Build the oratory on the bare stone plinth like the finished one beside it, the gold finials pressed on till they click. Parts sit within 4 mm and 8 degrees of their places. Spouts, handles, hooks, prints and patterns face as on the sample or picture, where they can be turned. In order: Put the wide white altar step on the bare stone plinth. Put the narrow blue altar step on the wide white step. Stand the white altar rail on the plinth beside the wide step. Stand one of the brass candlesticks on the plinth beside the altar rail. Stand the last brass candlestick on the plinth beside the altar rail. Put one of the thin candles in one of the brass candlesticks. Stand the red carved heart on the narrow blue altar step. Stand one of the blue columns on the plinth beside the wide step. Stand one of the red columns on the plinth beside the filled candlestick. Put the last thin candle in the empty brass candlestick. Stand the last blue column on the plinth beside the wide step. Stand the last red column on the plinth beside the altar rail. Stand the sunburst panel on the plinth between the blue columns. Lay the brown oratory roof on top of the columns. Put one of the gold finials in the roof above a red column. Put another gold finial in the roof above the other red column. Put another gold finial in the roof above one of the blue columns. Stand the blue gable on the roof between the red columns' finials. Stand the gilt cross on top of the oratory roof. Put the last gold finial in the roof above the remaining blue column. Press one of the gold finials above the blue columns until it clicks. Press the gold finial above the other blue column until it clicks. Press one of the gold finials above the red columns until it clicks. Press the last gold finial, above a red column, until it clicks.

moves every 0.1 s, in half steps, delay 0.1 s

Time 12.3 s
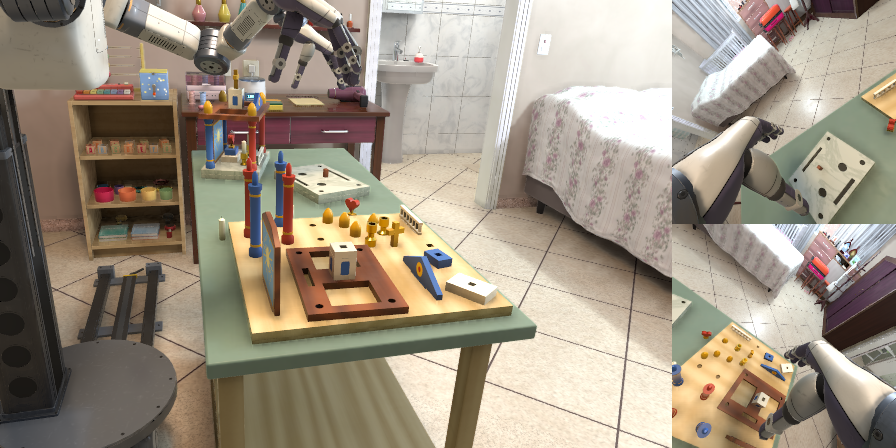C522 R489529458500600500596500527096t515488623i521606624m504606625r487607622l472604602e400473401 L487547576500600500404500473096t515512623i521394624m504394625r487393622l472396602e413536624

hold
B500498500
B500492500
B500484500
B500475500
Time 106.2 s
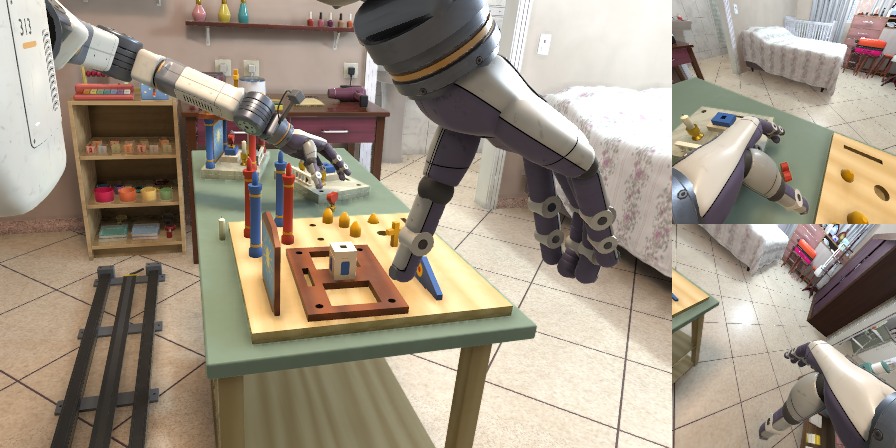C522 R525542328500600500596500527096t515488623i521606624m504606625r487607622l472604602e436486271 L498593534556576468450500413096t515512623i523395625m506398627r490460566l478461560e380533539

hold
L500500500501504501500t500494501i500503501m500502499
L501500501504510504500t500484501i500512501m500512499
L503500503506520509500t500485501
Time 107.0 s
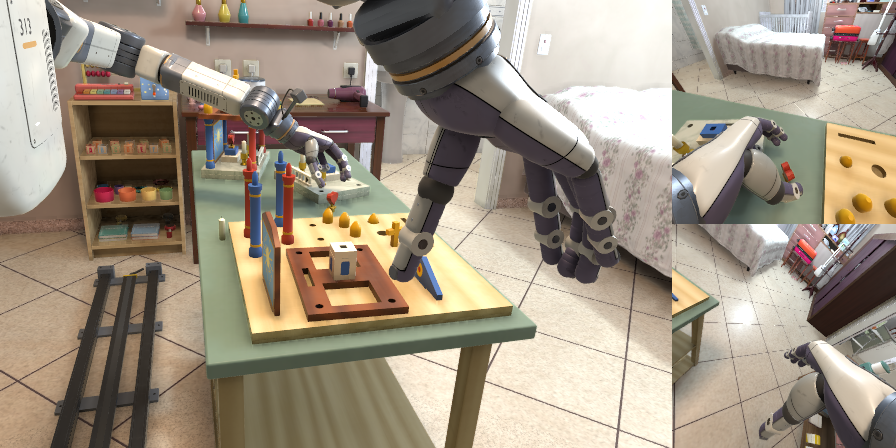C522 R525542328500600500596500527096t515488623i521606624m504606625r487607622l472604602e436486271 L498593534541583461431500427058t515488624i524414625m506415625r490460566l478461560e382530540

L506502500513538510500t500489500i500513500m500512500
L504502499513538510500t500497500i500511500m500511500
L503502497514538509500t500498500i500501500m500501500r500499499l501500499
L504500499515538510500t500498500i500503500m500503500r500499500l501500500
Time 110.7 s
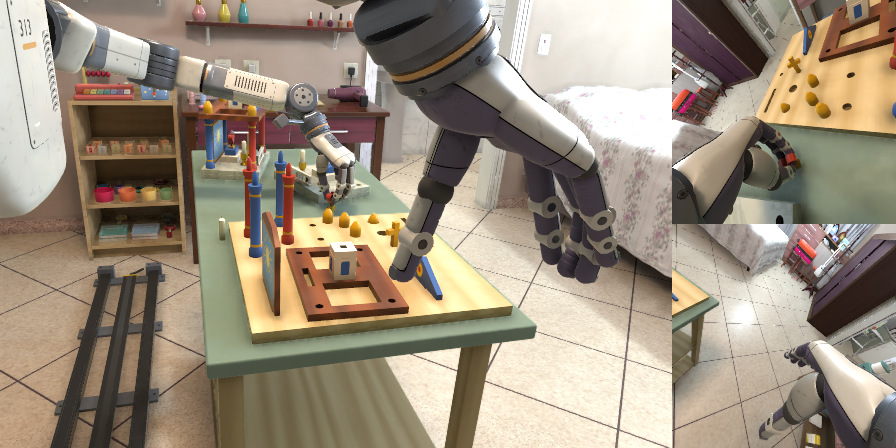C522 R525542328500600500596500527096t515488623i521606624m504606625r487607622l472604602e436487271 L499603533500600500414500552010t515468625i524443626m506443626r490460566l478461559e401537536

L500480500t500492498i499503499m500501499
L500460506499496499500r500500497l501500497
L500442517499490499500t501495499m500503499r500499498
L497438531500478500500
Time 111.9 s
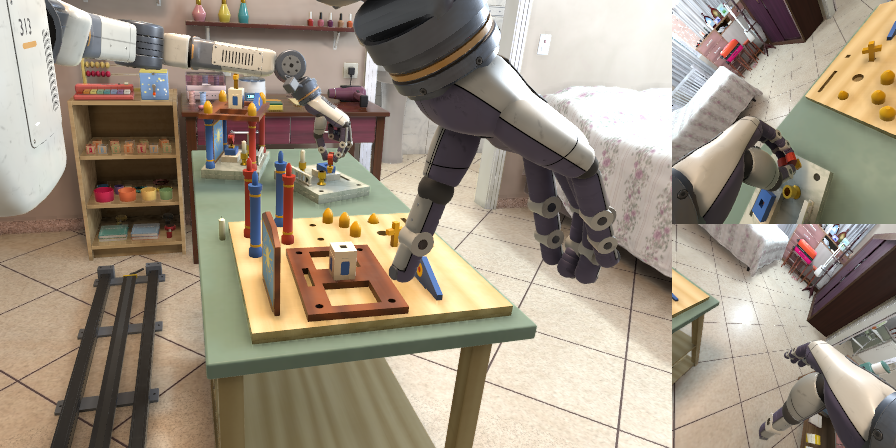C522 R525542328500600500596500527096t515488623i521606624m504606625r487607622l472604602e436486271 L497585554501600500400501503009t515466624i523443626m506442625r490459561l479460555e393527539

L495492555501462501500
L496494557501460501500
L496494557500460500500
L495494555500460500500
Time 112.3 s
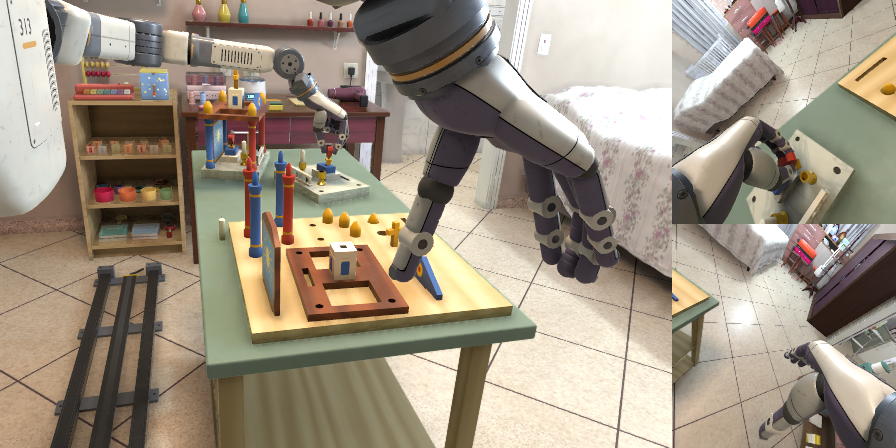C522 R525542328500600500596500527096t515488623i521606624m504606625r487607622l472604602e436486271 L495583567500600500404500473009t515466624i523443626m506442625r490459561l479460555e393526539

L493498556500462500500
L493502551500464500500
L495506547500468500500
L497512534501476501500e513494499
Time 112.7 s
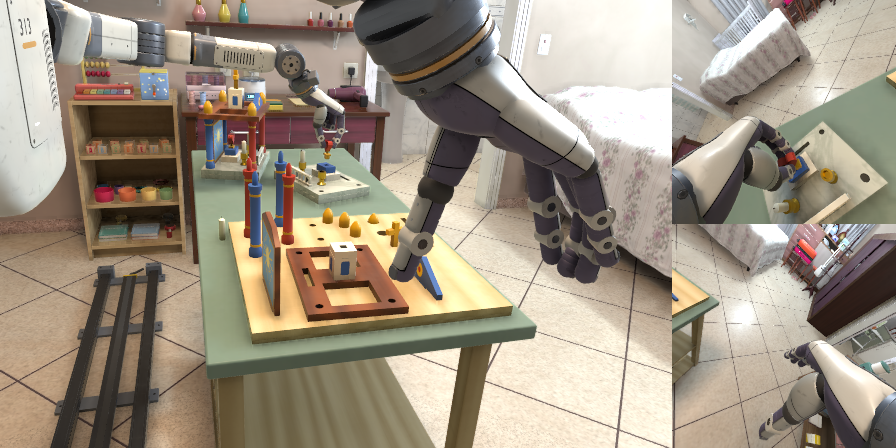C522 R525542328500600500596500527096t515488623i521606624m504606625r487607622l472604602e436486271 L494583577500600499414500449009t515466624i523443626m506442625r490459561l479460555e395526539

L498522521501484501500e509498497
L501522510
L500514503
hold
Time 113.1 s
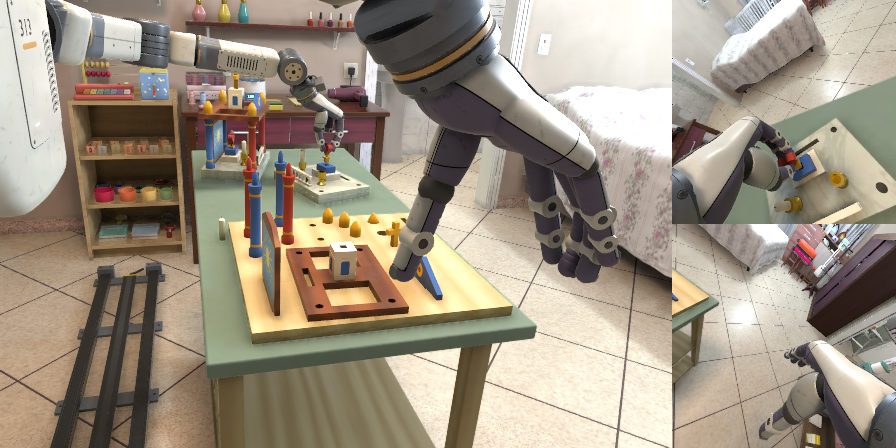C522 R525542328500600500596500527096t515488623i521606624m504606625r487607622l472604602e436486271 L494587580500600500418499443009t515466624i523443626m506442625r490459561l479460555e397527539

L499500499501500499500
L500500500
hold
hold
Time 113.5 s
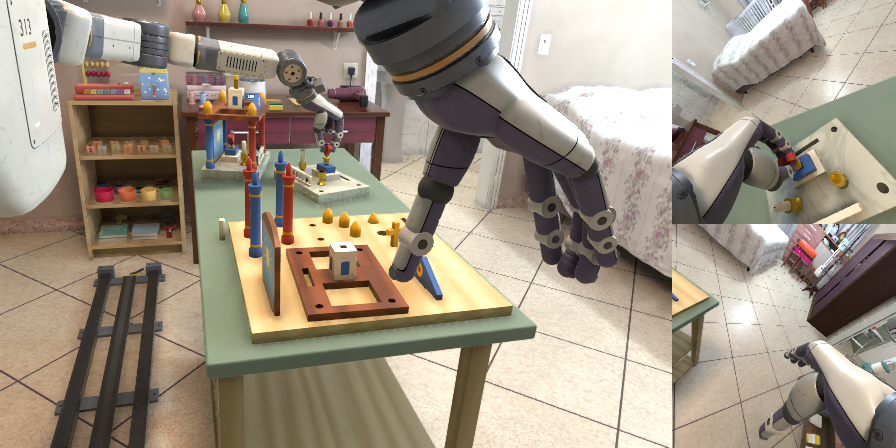C522 R525542328500600500596500527096t515488623i521606624m504606625r487607622l472604602e436486271 L494587580500600500418500443009t515466624i523443626m506442625r490459561l479460555e397527539

L499504499501496499500
L499506499504494499500
L496506499504494499500
L499504499
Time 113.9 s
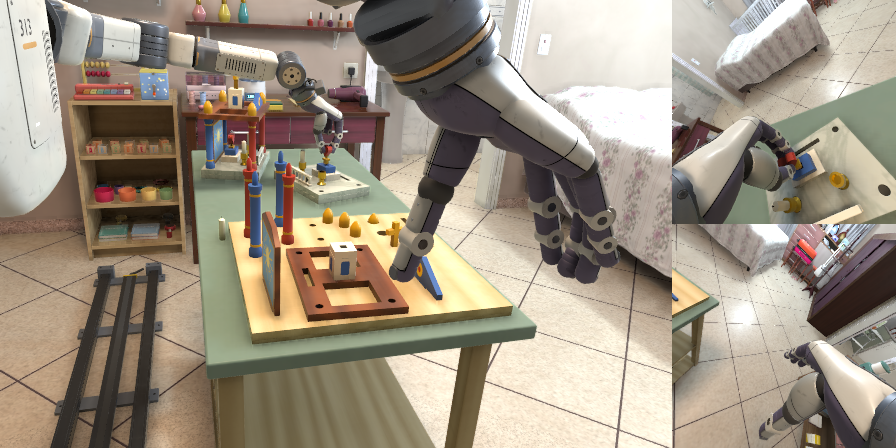C522 R525542328500600500596500527096t515488623i521606624m504606625r487607622l472604602e436486271 L494587580501600502419502441009t515466624i523443626m506442625r490459561l479460555e396527539

L499506501
L500508500
L500508500
L500506500
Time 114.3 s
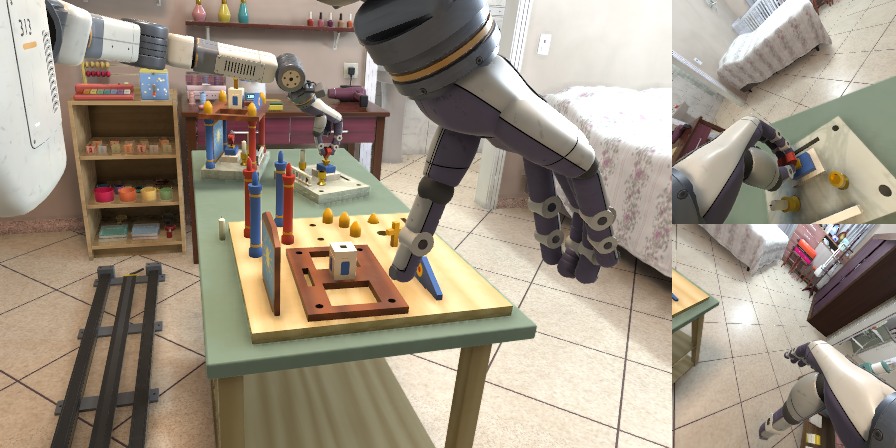C522 R525542328500600500596500527096t515488623i521606624m504606625r487607622l472604602e436486271 L493589580501600502420502441009t515466624i523443626m506442625r490459561l479460555e396527539

L500504500
hold
hold
hold
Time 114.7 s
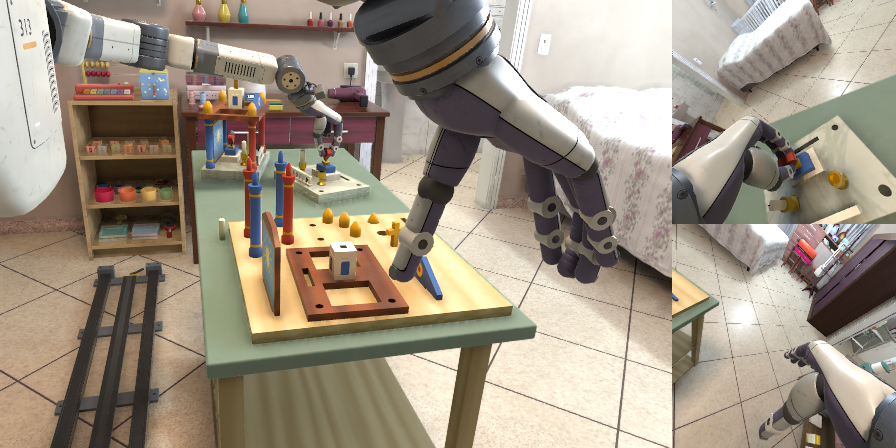C522 R525542328500600500596500527096t515488623i521606624m504606625r487607622l472604602e436486271 L493589580501600503420502441009t515466624i523443626m506442625r490459561l479460555e396527539

L500506500
L500508500
L500508500
hold
hold
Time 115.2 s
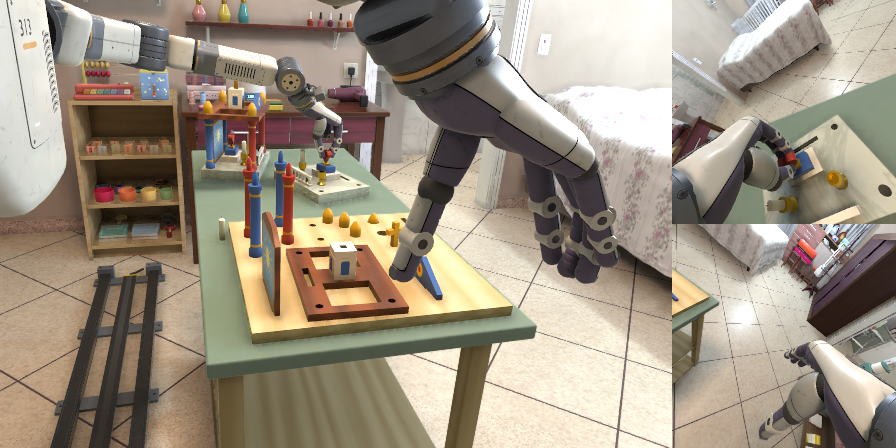C522 R525542328500600500596500527096t515488623i521606624m504606625r487607622l472604602e436486271 L493590580501600503420502441009t515466624i523443626m506442625r490459561l479460555e396528539

Lt501496499i500502499
Lt500499500i500501500m500501500
L500500500t500501500i500499500m500499500
Lt500503500i500497500m500497500
Lt500505500i500495500m500495500
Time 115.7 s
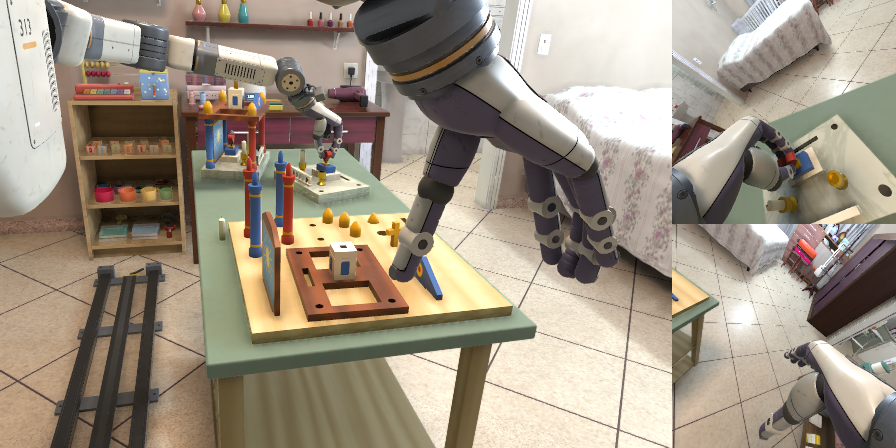C522 R525542328500600500596500527096t515488623i521606624m504606625r487607622l472604602e436486271 L493590580501600503420502441010t515467625i524442626m506441626r490459561l479460555e396528539

Lt500516500i500482500m500483500r500500502l500500502
Lt500514500l500501503
hold
Lr500500502l500501502
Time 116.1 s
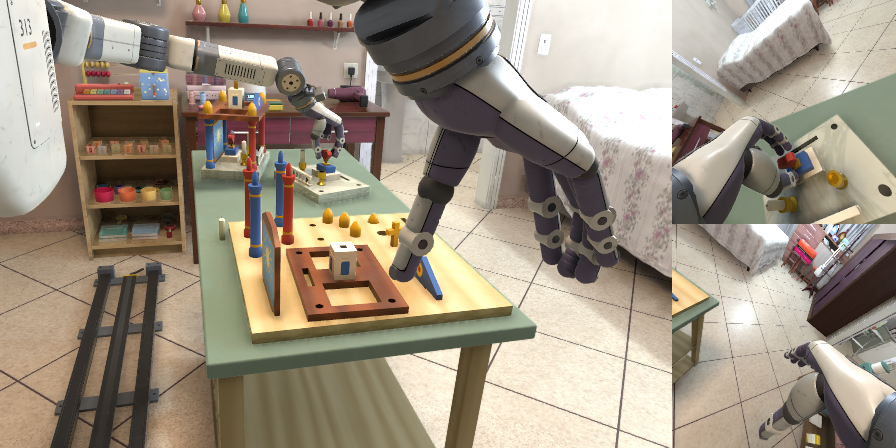C522 R525542328500600500596500527096t515488623i521606624m504606625r487607622l472604602e436486271 L493591580501600502420502441041t515481625i524425626m507425626r490459563l478460558e396528539

Lr500500502
Lr500500502
Ll501500501
Lr500501501
Lr500501501
L500496500
L500484500
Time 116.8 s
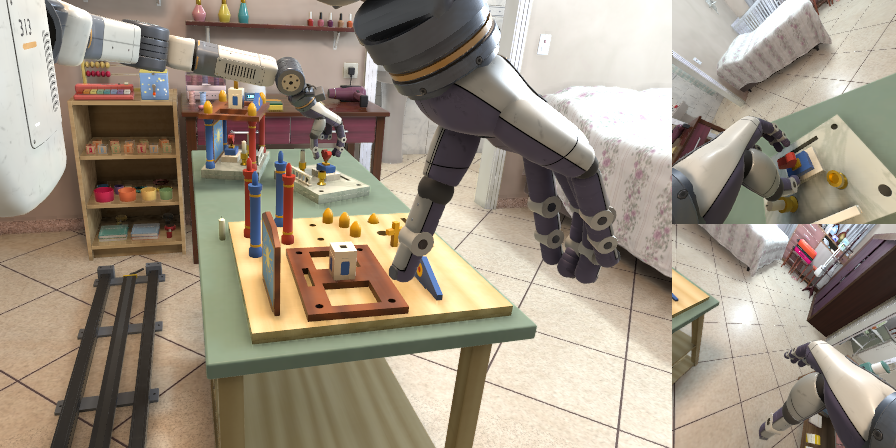C522 R525542328500600500596500527096t515488623i521606624m504606625r487607622l472604602e436486271 L493590580501600502420502441045t515483624i524423626m507424626r490460566l479461560e396528539

L500468494
L495454474500504500500
L487444449500508500500
L477446425500510500500
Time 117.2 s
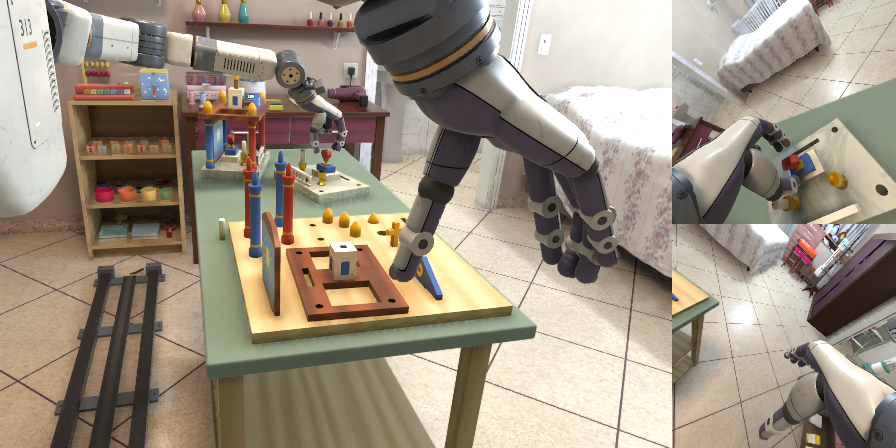C522 R525542329500600500596500527096t515488623i521606624m504606625r487607622l472604602e436486271 L493584577501600502419502442045t515483624i524423626m507424626r490460566l479461560e392525540

L473454406497512500500
L472462396497514500500
L472466391499514501500
L472470391499514501500
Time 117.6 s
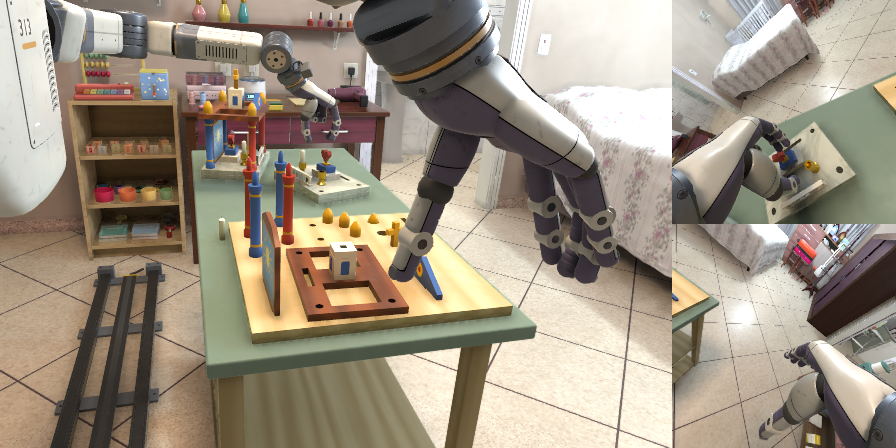C522 R525542328500600500596500527096t515488623i521606624m504606625r487607622l472604602e436487271 L488575558502600502414502449045t515483624i524423626m507424626r490460566l479461560e382521541

L472472391499514501500
L472472391497514503500
L472472391497514503500
L471472392499514501500
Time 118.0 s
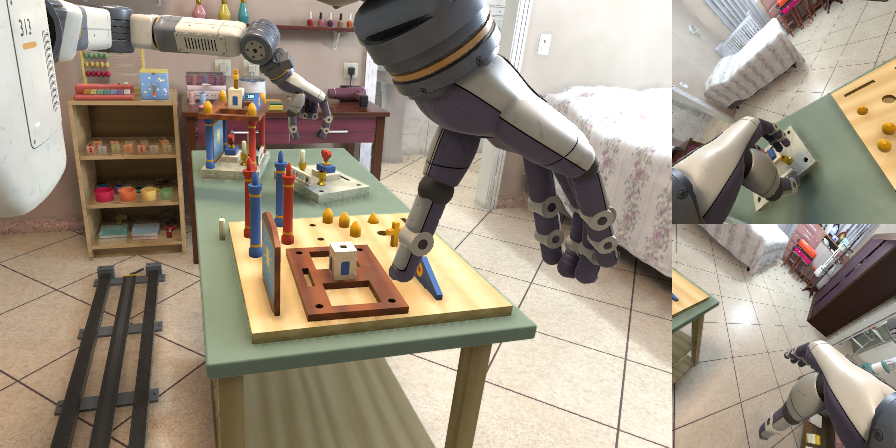C522 R525542328500600500596500527096t515488623i521606624m504606625r487607622l472604602e436487271 L482569536501600502410501457045t515483624i524423626m507424626r490460566l479461560e377520540

L471472392499516501500
L472476391499516501500
L475478393496514501500e513494502
L476488403496512501500e517494500
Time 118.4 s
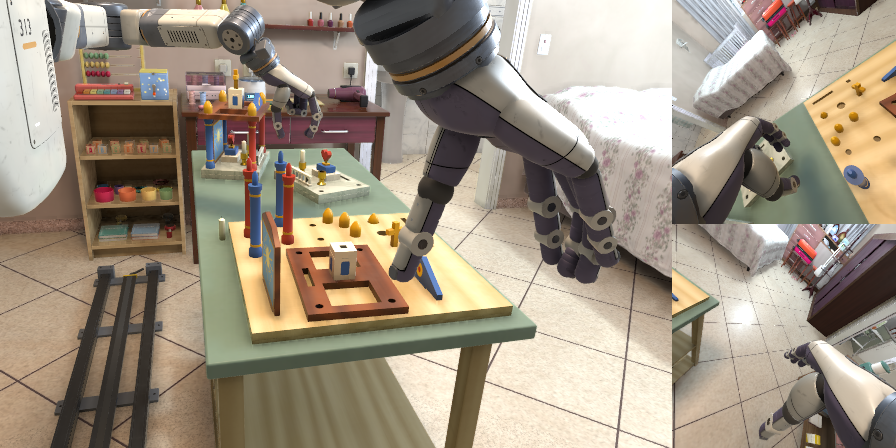C522 R525542328500600500596500527096t515488623i521606624m504606625r487607622l472604602e436486271 L477564518501600501406501465045t515483624i524423626m507424626r490460566l479461560e376519540

L479496418499510501500
L485512447499508501500
L493522470
L496520490
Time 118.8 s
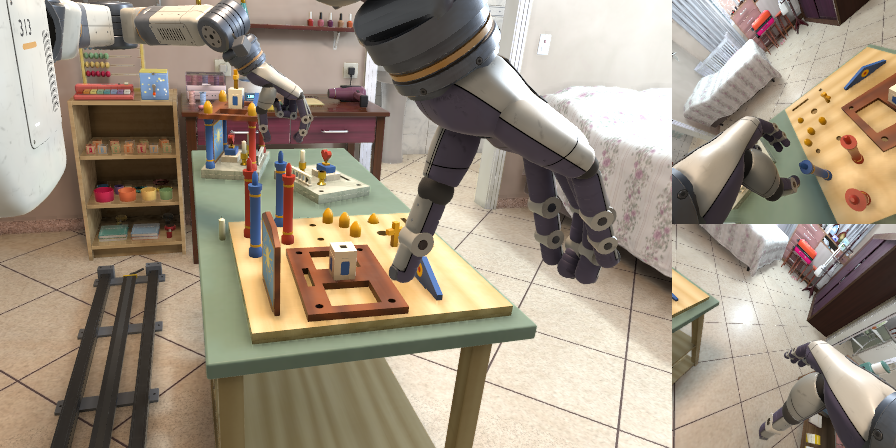C522 R525542328500600500596500527096t515488623i521606624m504606625r487607622l472604602e436486271 L473563501500600500404500472045t515483624i524423626m507424626r490460566l479461560e379519541

L499510496
hold
hold
hold
L501514501t500495500i500506500m500505500
